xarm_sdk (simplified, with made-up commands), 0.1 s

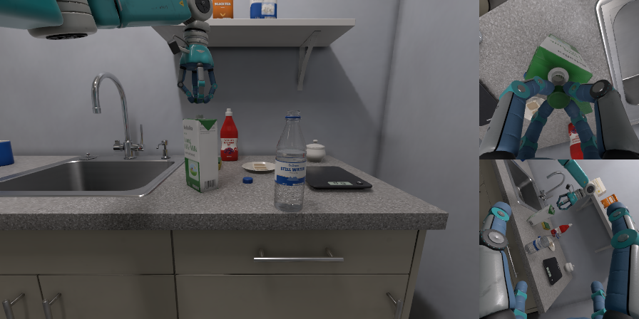R 332 -70 321, 15 99 -7, 96 -13 26, 126, tips 0 -73 123, 72 0 123, 0 72 123, -72 0 123. L 483 558 244, 0 0 -100, -92 40 0, 20, tips 0 16 122, 16 0 122, 0 -17 122, -17 0 121. Camera 142 66 210, 69 69 -22, 71 -71 0
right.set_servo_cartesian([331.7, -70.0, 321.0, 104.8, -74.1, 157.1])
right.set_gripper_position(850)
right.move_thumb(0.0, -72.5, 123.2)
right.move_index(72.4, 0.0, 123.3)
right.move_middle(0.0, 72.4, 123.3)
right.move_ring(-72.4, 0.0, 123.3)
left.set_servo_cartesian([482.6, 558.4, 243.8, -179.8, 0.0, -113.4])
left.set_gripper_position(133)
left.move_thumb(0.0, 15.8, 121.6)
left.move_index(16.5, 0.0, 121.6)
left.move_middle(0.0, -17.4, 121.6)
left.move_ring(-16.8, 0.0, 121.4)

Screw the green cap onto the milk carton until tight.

right.set_servo_cartesian([331.8, -70.0, 320.9, 104.7, -74.1, 157.2])
left.set_servo_cartesian([481.4, 556.3, 227.3, -179.8, 0.0, -113.6])
left.set_gripper_position(35)
left.move_thumb(0.0, -9.3, 104.6)
left.move_index(-18.5, 0.0, 93.6)
left.move_middle(0.0, 19.2, 92.3)
left.move_ring(17.8, 0.0, 93.9)
